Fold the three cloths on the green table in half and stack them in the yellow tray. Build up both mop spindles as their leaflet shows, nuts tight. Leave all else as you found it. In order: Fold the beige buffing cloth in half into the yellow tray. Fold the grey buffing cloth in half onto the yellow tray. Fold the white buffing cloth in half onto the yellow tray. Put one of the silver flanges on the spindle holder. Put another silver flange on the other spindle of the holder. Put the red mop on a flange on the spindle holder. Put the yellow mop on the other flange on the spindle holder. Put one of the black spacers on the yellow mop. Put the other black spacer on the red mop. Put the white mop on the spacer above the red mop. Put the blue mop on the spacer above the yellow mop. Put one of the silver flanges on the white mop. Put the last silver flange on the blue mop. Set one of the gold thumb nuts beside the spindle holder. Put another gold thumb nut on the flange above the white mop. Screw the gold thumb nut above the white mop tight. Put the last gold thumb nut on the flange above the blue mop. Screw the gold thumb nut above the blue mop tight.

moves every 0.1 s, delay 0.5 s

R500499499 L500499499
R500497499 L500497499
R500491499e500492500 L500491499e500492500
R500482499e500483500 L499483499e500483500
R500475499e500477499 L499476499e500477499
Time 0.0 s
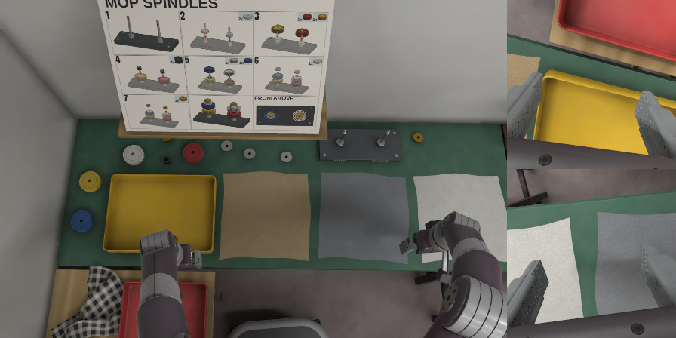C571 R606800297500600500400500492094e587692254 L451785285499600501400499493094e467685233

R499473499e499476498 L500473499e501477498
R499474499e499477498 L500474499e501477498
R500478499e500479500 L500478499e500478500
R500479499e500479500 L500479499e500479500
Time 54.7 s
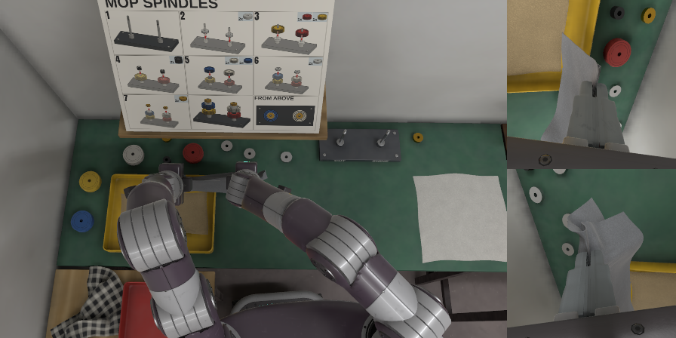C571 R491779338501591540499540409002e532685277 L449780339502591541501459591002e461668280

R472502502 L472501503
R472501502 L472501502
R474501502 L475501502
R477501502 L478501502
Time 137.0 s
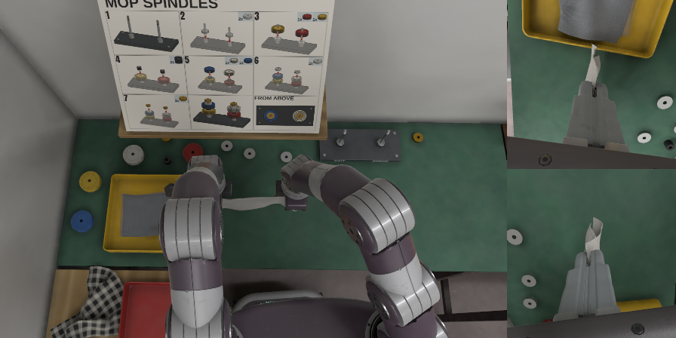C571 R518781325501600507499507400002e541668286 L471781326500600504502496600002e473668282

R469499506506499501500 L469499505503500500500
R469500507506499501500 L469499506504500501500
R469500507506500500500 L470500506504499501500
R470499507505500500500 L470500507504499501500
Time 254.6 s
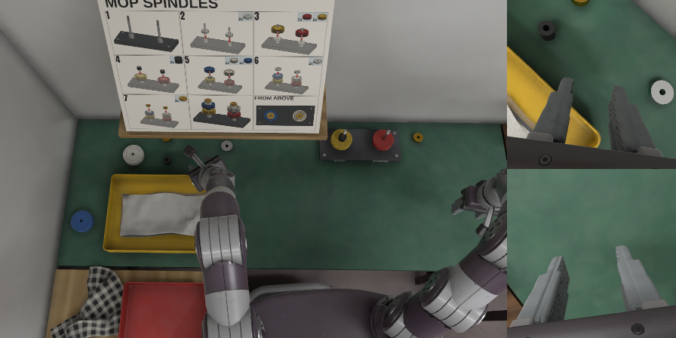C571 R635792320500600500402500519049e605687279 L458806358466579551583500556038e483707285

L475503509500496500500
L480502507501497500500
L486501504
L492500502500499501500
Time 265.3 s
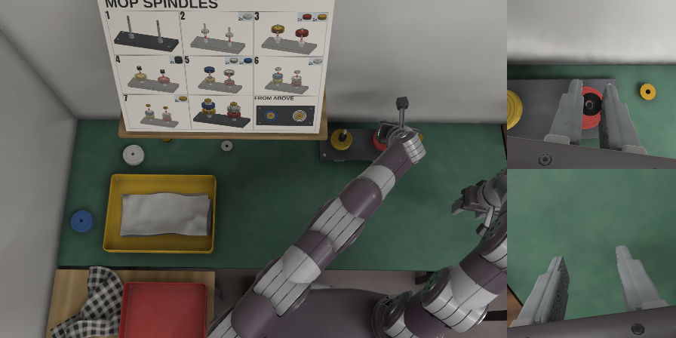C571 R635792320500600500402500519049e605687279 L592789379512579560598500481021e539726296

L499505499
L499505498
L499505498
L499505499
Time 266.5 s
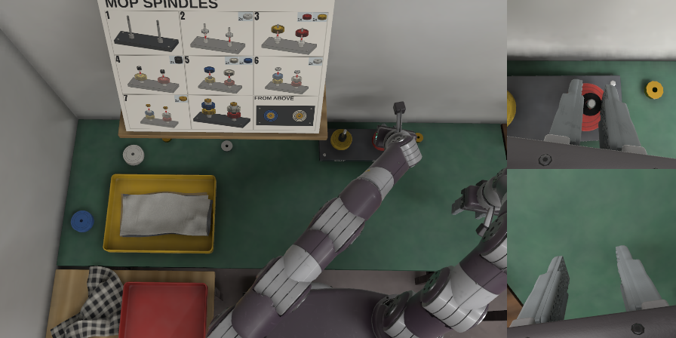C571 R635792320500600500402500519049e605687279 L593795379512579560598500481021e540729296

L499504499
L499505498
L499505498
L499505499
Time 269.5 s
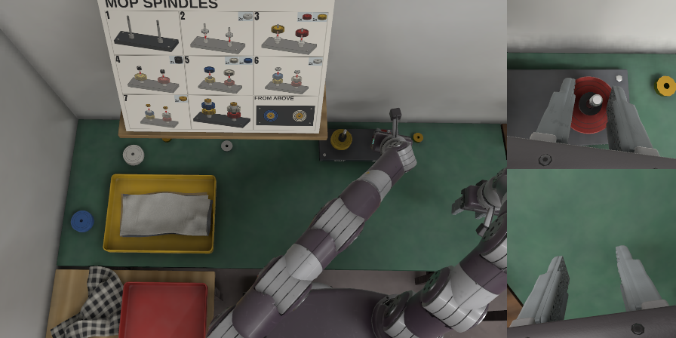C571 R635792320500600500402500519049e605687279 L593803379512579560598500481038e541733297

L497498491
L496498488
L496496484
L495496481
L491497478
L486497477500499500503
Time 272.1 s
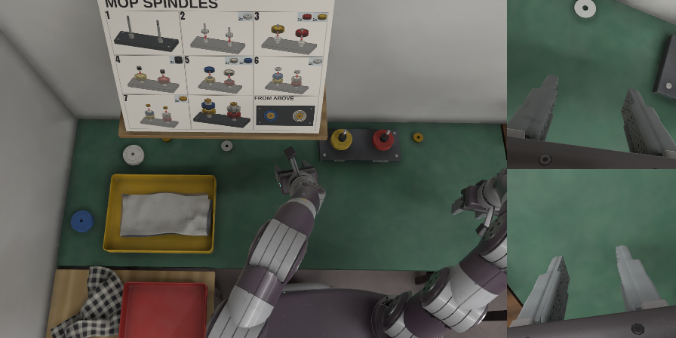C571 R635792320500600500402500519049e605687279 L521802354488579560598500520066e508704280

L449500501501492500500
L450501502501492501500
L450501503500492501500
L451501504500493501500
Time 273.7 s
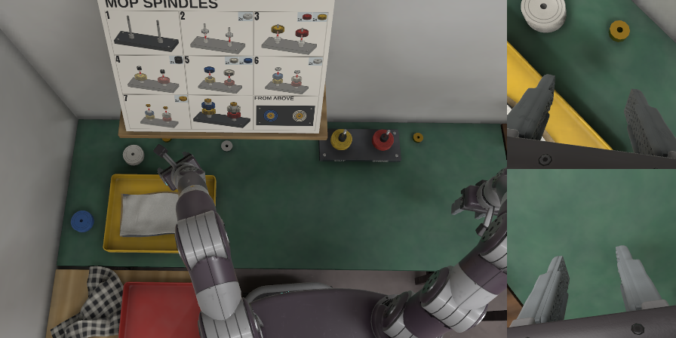C571 R635792320500600500402500519049e605687279 L439805358464579549581500559072e474708286

L475503512500498501500
L478503511
L482502509501499501500
L485501508501499501500
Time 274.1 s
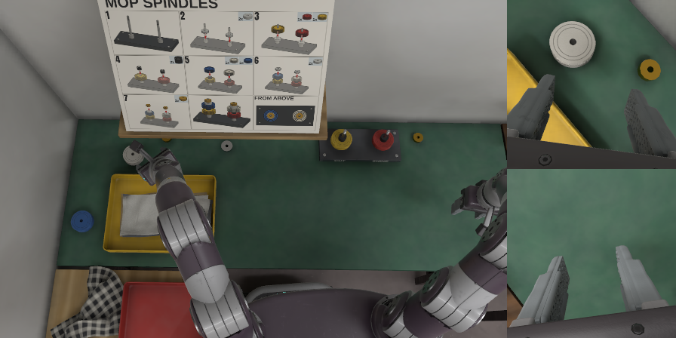C571 R635792320500600500402500519049e605687279 L422807363461579547577499564072e464711293

L490499505
L494500502
L497499501
hold
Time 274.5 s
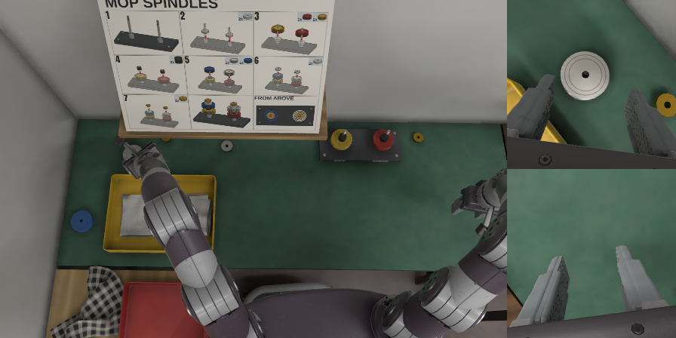C571 R634792320500600500402500519049e605687279 L412809367460579546575500566072e458714298

hold
hold
hold
hold
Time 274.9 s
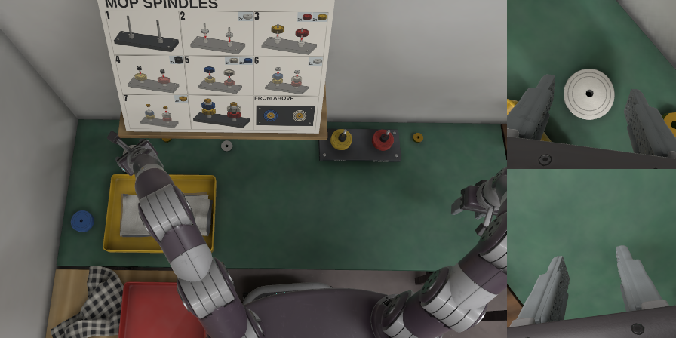C571 R634792320500600500402500519049e605687279 L409810369459579546575500566072e456715300

hold
L501499500
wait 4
L499500499
L498501500
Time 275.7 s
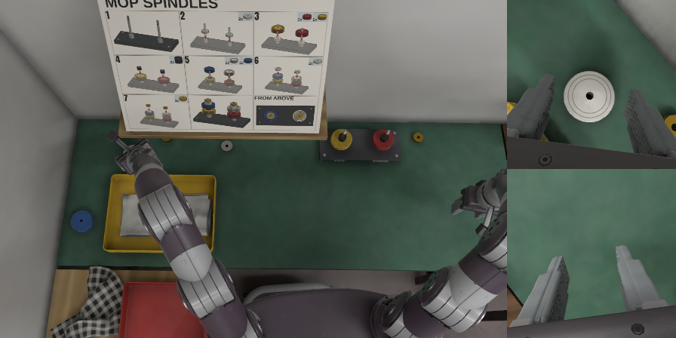C571 R634792320500600500402500519049e605687279 L408810370459579546575500566072e456715300

L498503501500499500500
L498503502
L498503503
L497502502
L497503502500499500500
L498503502
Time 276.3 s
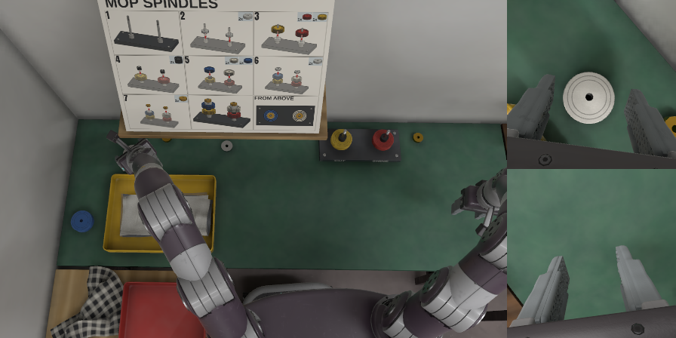C571 R634792320500600500402500519049e605687279 L408810370459579546574500567072e456716301

L499504501
L499504500
L500504499
L500504499
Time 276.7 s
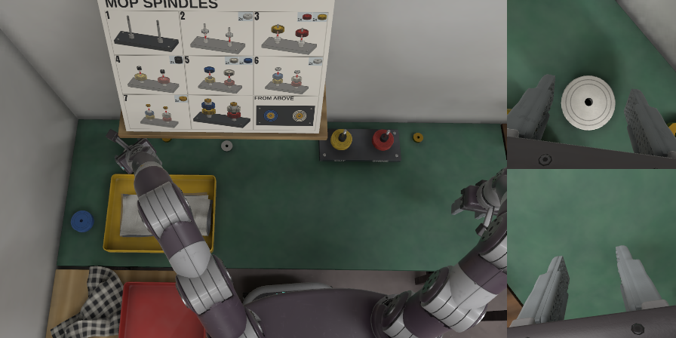C571 R634792320500600500402500519049e605687279 L407812371458579545574500567072e455718302

L500504499
L500505499
L501504499
L501504499
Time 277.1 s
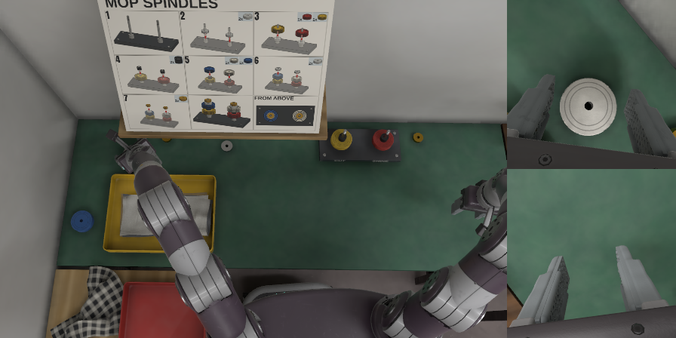C571 R634792320500600500402500519049e605687279 L406814372458579545574500568072e455720303

L500502499
L500502499
L500500499
hold
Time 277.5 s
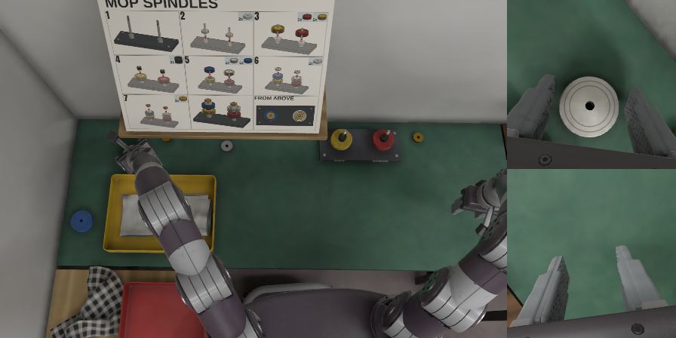C571 R634792320500600500402500519049e605687279 L406817372458579545573500568072e455722303

hold
hold
hold
L500499499500500500460
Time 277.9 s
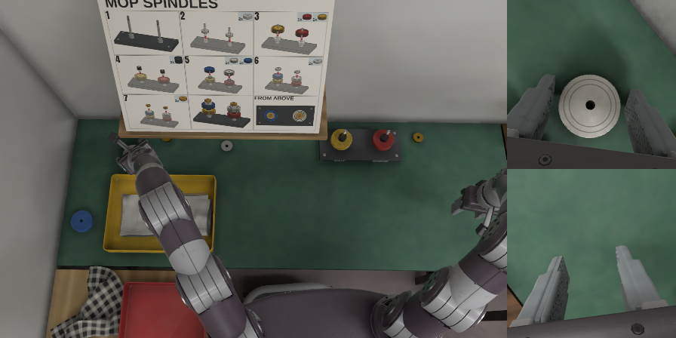C571 R634792320500600500402500519049e605687279 L406818372458579545573500568072e455723303

L500499499500500500460
L500499499500500500460
L500499499501500500490
L500499499501500500490
L500499499500500500490
hold
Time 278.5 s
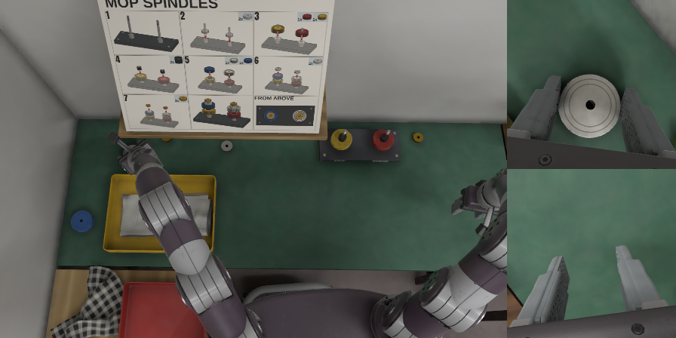C571 R634792320500600500402500519049e605687279 L406817372458579545574500568059e455723303

hold
hold
hold
hold
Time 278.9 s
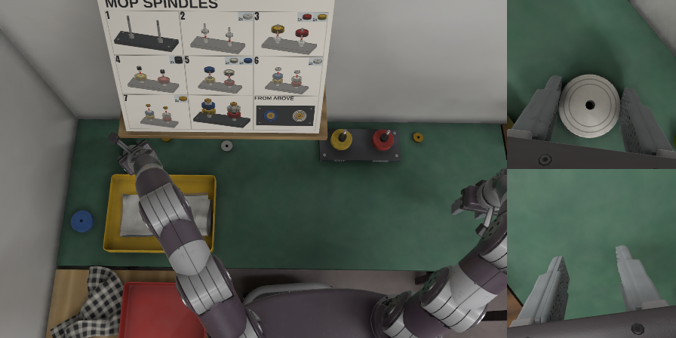C571 R635792320500600500402500519049e605687279 L406817372458579545574500568059e454723303

L501498499
L501496499
L502494498
L503491497
L505489496
L507487496
L512488495
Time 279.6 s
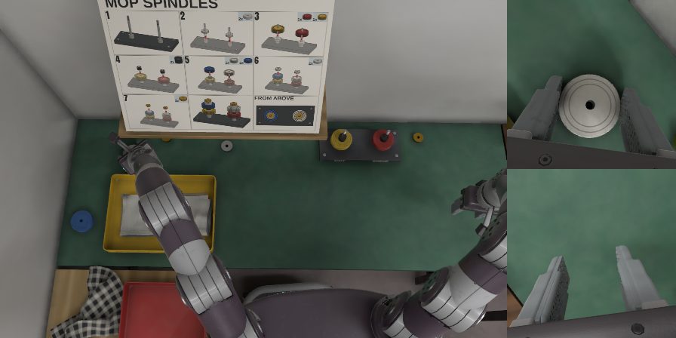C571 R634792320500600500402500519049e605687279 L406817372458579545574500568059e455722303

L516489494
L521492493
L525493492500501500500
L528494492
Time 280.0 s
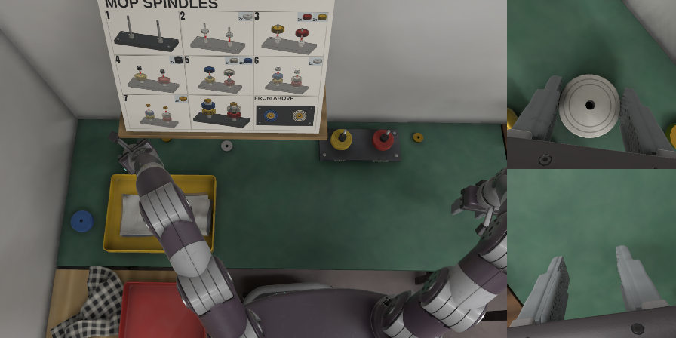C571 R634792320500600500402500519049e605687279 L408813371458579545574500568059e456719301

L529494492500502499500
L532495492499503499500
L535495492499504500500
L539496493500505500500
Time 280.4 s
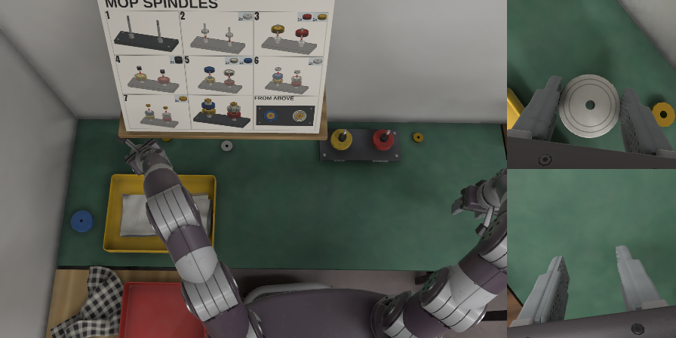C571 R634792320500600500402500519049e605687279 L416809369458578546574500567059e462714299

L541496493500505500500
L542496492500506499500
L543496492500507499500
L545496493500508500500
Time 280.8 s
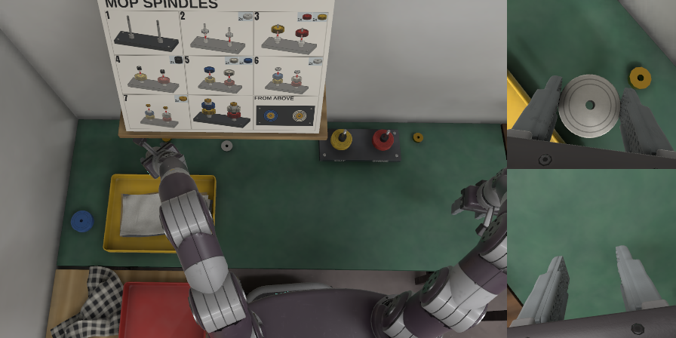C571 R635792320500600500402500519049e605687279 L428807366460579547576500565059e467711296

L546496494499508500500
L547497494499508499500
L549497495500509499500
L551498495500510499500
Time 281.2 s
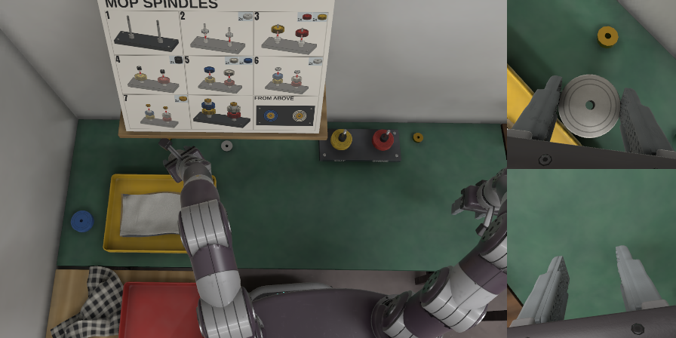C571 R635792320500600500402500519049e605687279 L445806363463579550581500559059e476708291

L552498496500511500500
L552498497500511500500
L552498497500510499500
L551498498500510499500
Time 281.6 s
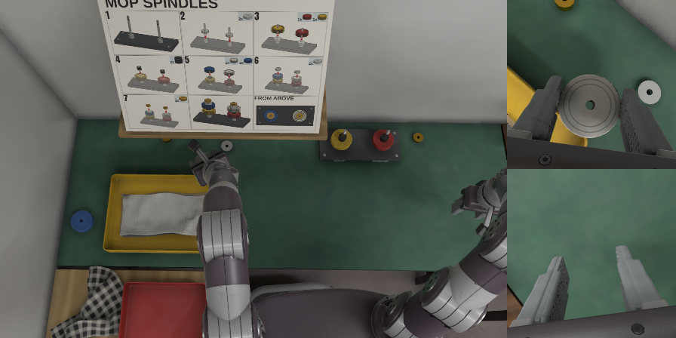C571 R635792320500600500402500519049e605687279 L465804361469579553587500550059e485706287

L550498499500510499500
L549498500500509499500
L548498500500508499500
L548498501500508500500
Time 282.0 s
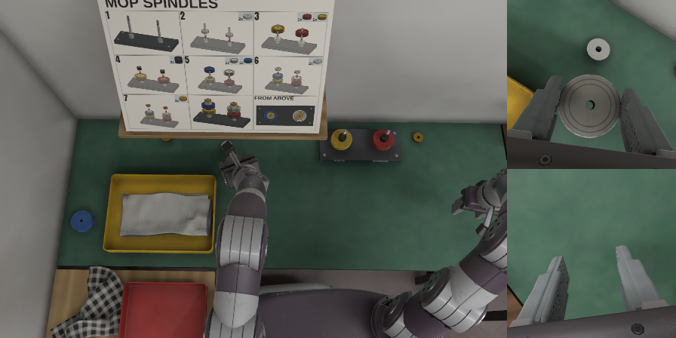C571 R635792320500600500402500519049e605687279 L489804359478579558594501535059e495704283

L547498501500508500500
L547498501500509499500
L546497501500508499500
L545495501500507499500
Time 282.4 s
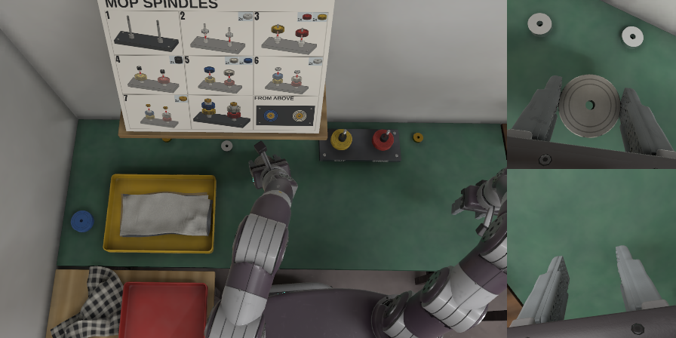C571 R635792320500600500402500519049e605687279 L510803359486579560597500523059e503704283

L544494501500507499500
L542492501500506499500
L541490501500505500500
L540489501501505500500
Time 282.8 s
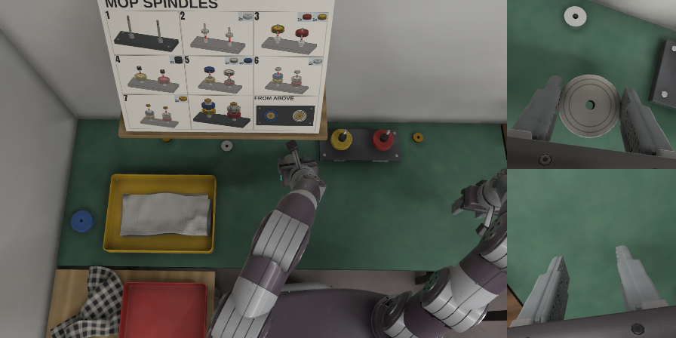C571 R635792320500600500402500519049e605687279 L528803359492579561599500513059e510704284

L538488501501505499500
L537487502500505499500
L536487504500505500500
L535487505500505500500
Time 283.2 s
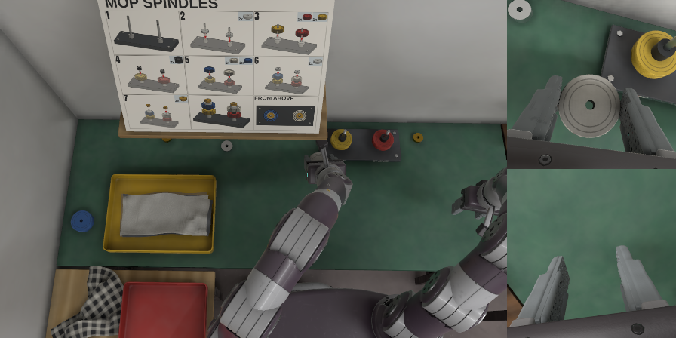C571 R635792320500600500402500519049e605687279 L548800360497579561600500504059e520705285

L533487506500506499500
L532486508500507499500
L530485509501507499500
L528486510501507499500
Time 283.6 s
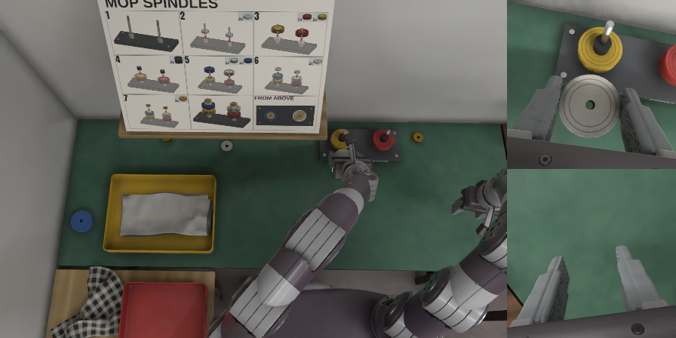C571 R635792320500600500402500519049e605687279 L564795361501579561600501497059e527706285

L526488511501506499500
L523490514500505500500
L519492516500503500500
L514495518501502499500
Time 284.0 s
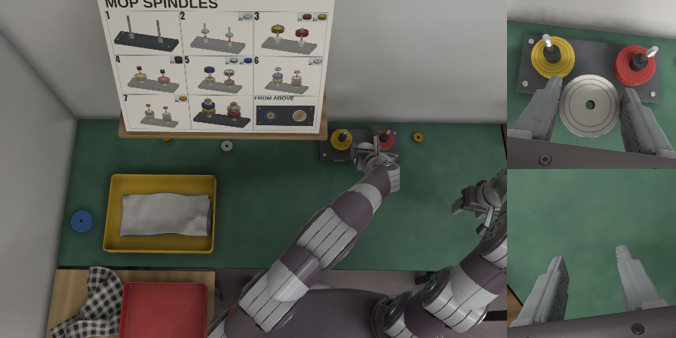C571 R635792320500600500402500519049e605687279 L577790363506579561599500489059e531708286

L511498518501501499500
L507499517
L505500515
L502501510
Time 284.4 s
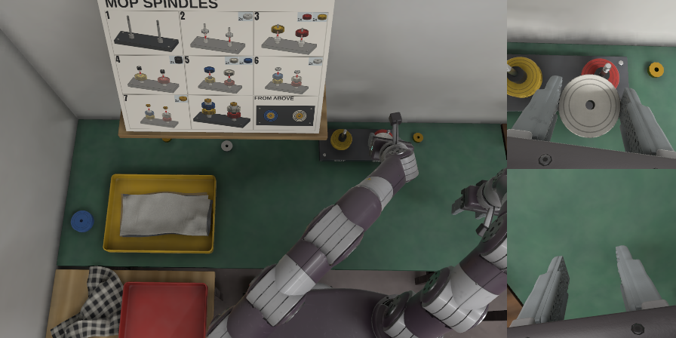C571 R635792320500600500402500519049e605687279 L587786369511579560598501482059e535713289

L501501506
L500500503
hold
L499499500
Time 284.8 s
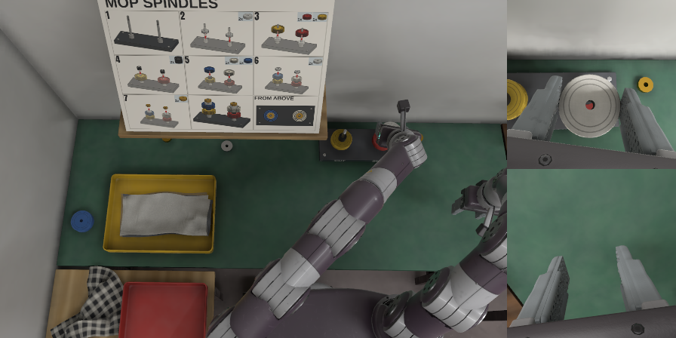C571 R635792320500600500402500519049e605687279 L592786376512579560598500481059e538721293

hold
hold
hold
hold
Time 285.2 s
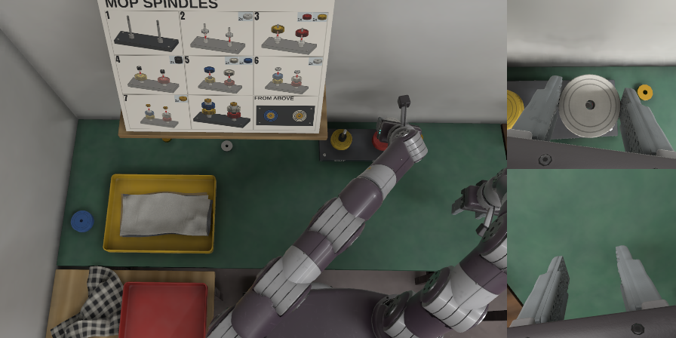C571 R635792320500600500402500519049e605687279 L593786379512579560598500481059e539725295

L499499498
L498499498
hold
hold
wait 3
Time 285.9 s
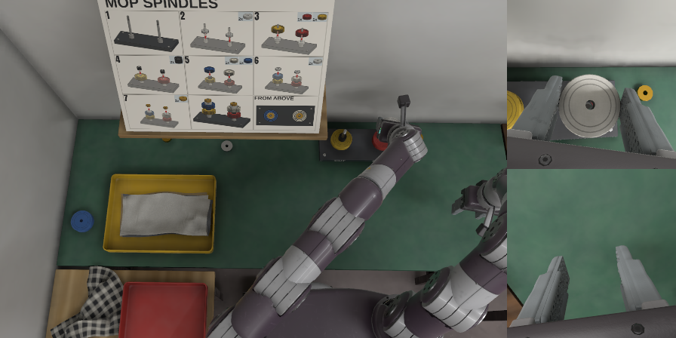C571 R635792320500600500402500519049e605687279 L593786379512579560598500481059e539725296

L499500499
hold
L499501499
L499502499
L499502499
L499502498
L499502498
hold
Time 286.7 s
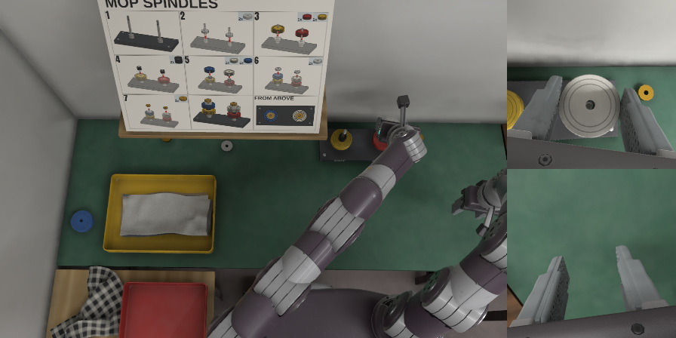C571 R635792320500600500402500519049e605687279 L592787379512579560598500481059e539725296

L499501499
L499502499
L499503499
L499504499
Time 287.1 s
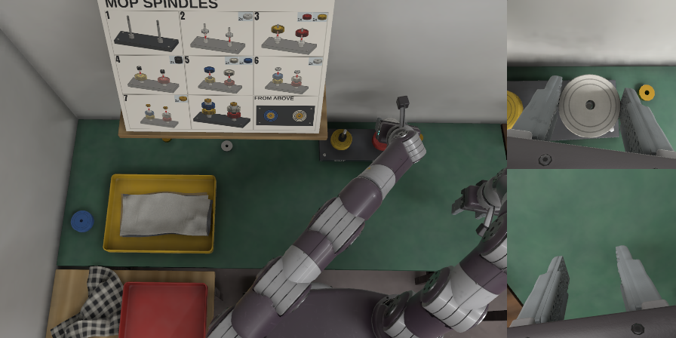C571 R635792320500600500402500519049e605687279 L592788379512579560598500481059e539726296

L499504499
L499504499
L499504499
L499504499
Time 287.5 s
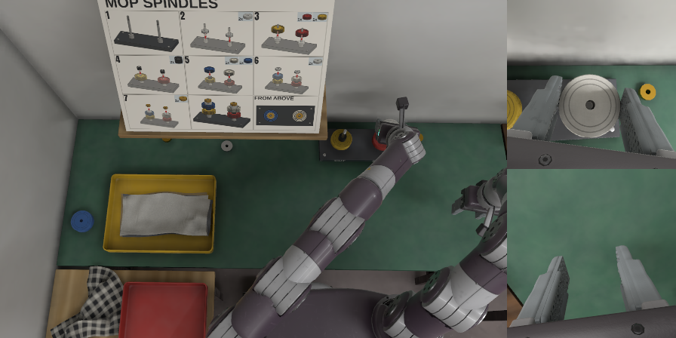C571 R635792320500600500402500519049e605687279 L593789379512579560598500481059e539726296

L499504498
L499504498
L499504499
L499505499
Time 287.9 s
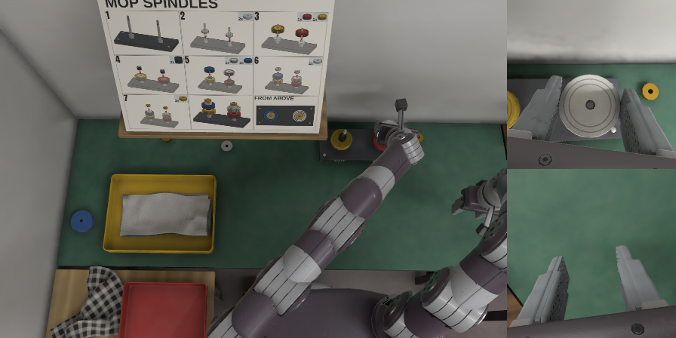C571 R635792320500600500402500519049e605687279 L592792379512579560598500481059e540727296

L499505499
L499504499
L499504499
L499505498
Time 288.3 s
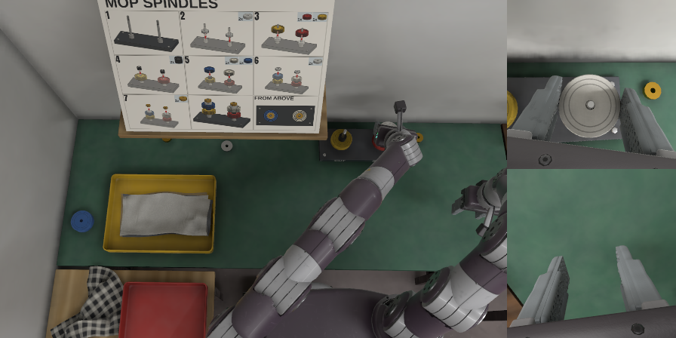C571 R635792320500600500402500519049e605687279 L593794379512579560598500481059e540728296

L499504498
L499503499
L499502499
L499501499
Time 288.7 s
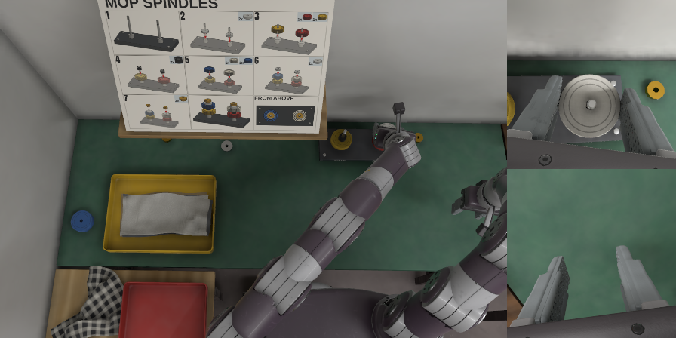C571 R635792320500600500402500519049e605687279 L593796379512579560598500481059e540729297

L499501499
hold
L499502499
L499503499
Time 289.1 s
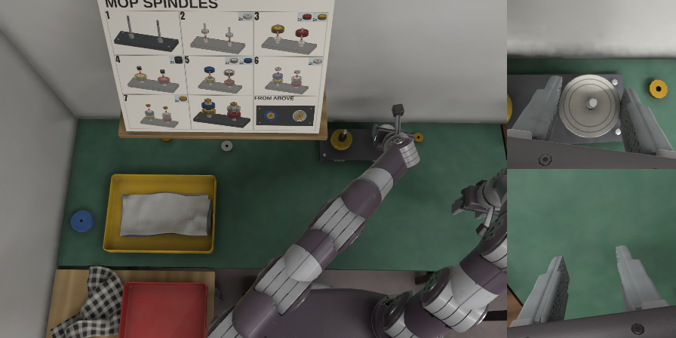C571 R635792320500600500402500519049e605687279 L593798379512579560598500480059e540730297

L499504499
hold
L499499499
hold
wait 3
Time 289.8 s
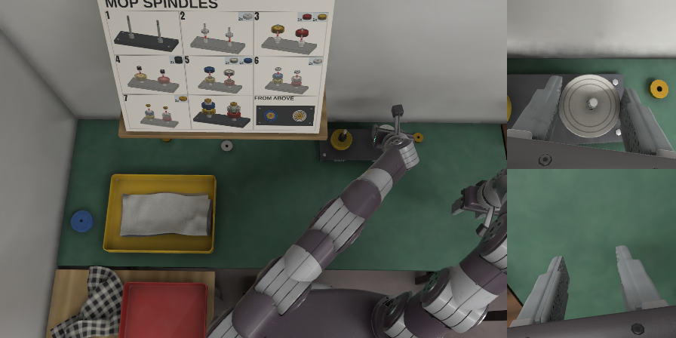C571 R635792320500600500402500519049e605687279 L593799379512579561598500481059e540731297

hold
L499499499500500500519
hold
hold
hold
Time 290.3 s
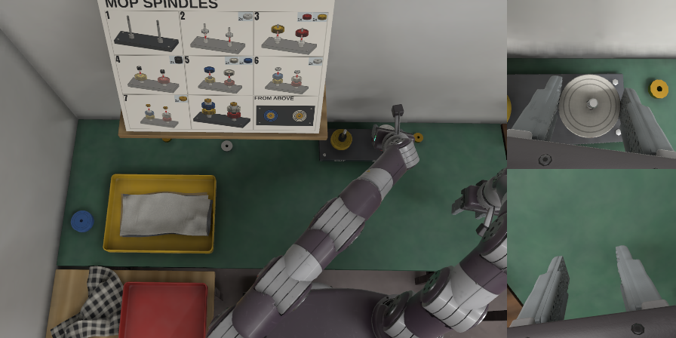C571 R635792320500600500402500519049e605687279 L593799379512579560598500480059e540730297

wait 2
L498499497
L498499494
L498498491
L497498487
L495498483
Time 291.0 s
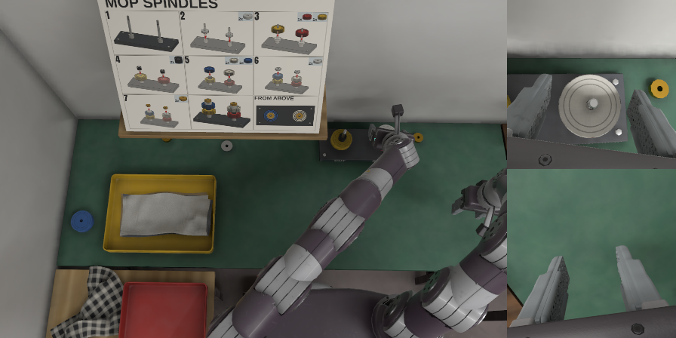C571 R635792320500600500402500519049e605687279 L593799379512579560598500481078e540731297

L494498480
L491498477
L487498476500498500500
L479499476500497500500
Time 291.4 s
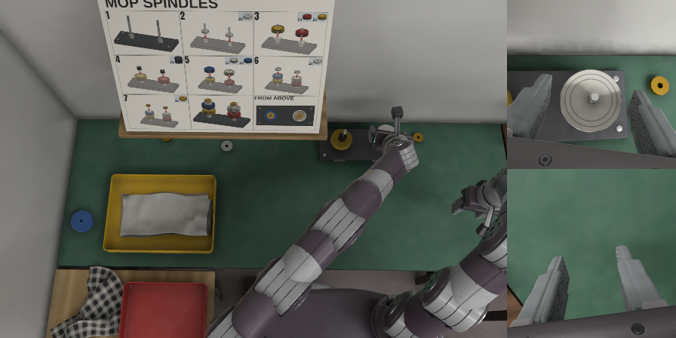C571 R635792320500600500402500519049e605687279 L592799378512579560598500480078e540729296

L472500476499496500500
L465501477499495501500
L459501479500493501500
L453502481500492501500
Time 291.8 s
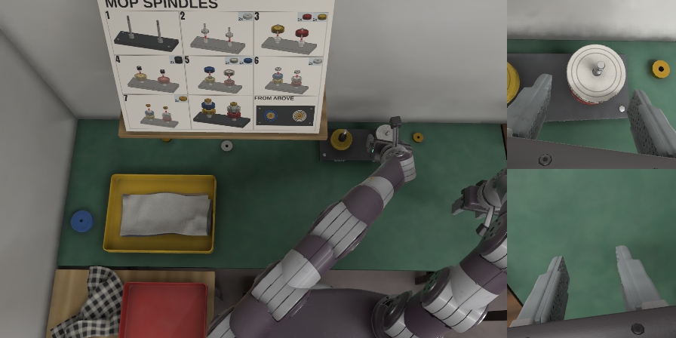C571 R635792320500600500402500519049e605687279 L589798369512579561598500481078e538719290

L449502483500491500500
L447502486499490500500
L446501488499490501500
L445501490500490501500
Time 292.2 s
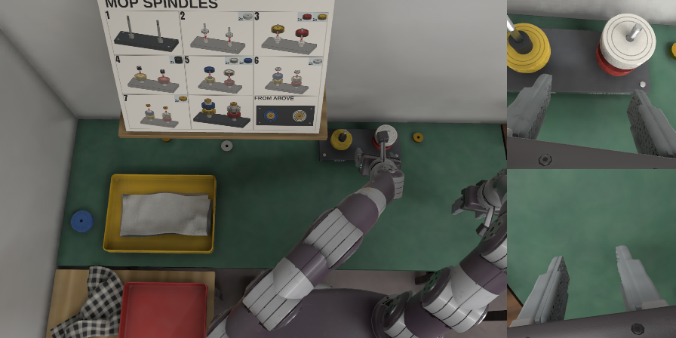C571 R635792320500600500402500519049e605687279 L578798360508579561599500487078e532710285

L445501492500490501500
L445501495500489501500
L444501496500489501500
L444501496500489500500
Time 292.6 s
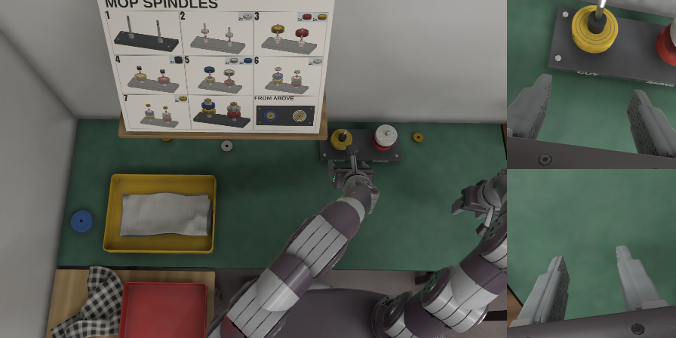C571 R635792320500600500402500519049e605687279 L560799354502579562600499497078e525706282

L445500496500489500500
L444500496500489501500
L444500496500489501500
L444500496500489501500
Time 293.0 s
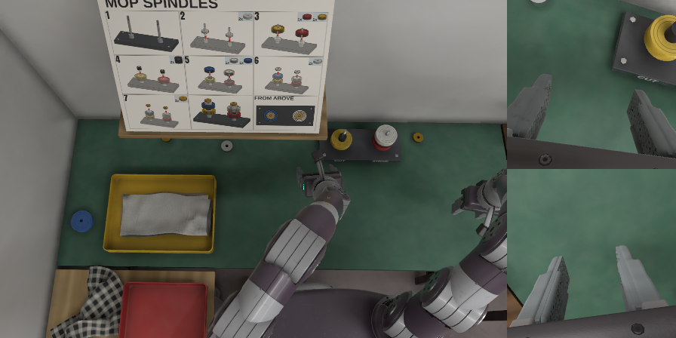C571 R635792320500600500402500519049e605687279 L538800351494579561599500511078e515702279

L445500495500489501500
L445500495500489500500
L444500494500489500500
L444500493500488501500
